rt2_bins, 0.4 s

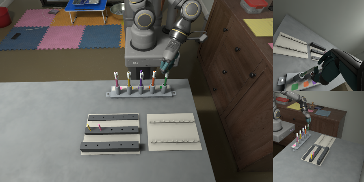R 384 79 144, 8 -6 -99, 77 -63 10, 7, tips 14 25 91, 15 54 92, 5 36 62. Base. Camera 839 -30 602, -62 -1 -79, 0 100 -2

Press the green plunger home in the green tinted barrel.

0 128 128 129 128 128 128 232 128 128 128 128 128 128 128 128 128 128 128 128
